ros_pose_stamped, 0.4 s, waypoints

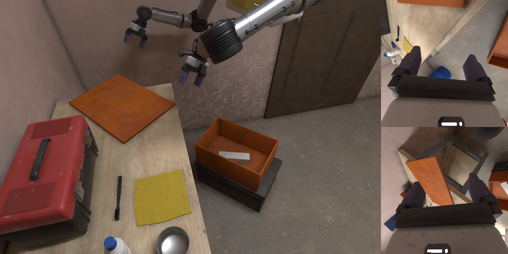R 452 -510 1031, 57 7 -82, -81 -13 -57, 94. L 385 11 1029, 56 11 -82, -81 -13 -57, 92. Base. Camera 802 791 1629, -32 -63 -71, -86 51 -6
right_pose: {position: {x: 0.4524, y: -0.5099, z: 1.0307}, orientation: {x: -0.726, y: 0.619, z: -0.201, w: 0.221}}
right_gripper: {position: 0.0940}
left_pose: {position: {x: 0.3852, y: 0.0105, z: 1.0291}, orientation: {x: -0.728, y: 0.616, z: -0.189, w: 0.234}}
left_gripper: {position: 0.0922}
base: {forward: 0.0000, left: 0.0000, turn_left: 0.000}

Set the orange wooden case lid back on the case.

right_pose: {position: {x: 0.4540, y: -0.5102, z: 1.0316}, orientation: {x: -0.726, y: 0.619, z: -0.201, w: 0.221}}
left_pose: {position: {x: 0.3871, y: 0.0100, z: 1.0299}, orientation: {x: -0.728, y: 0.616, z: -0.189, w: 0.234}}
base: {forward: 0.0944, left: -0.0333, turn_left: 0.115}
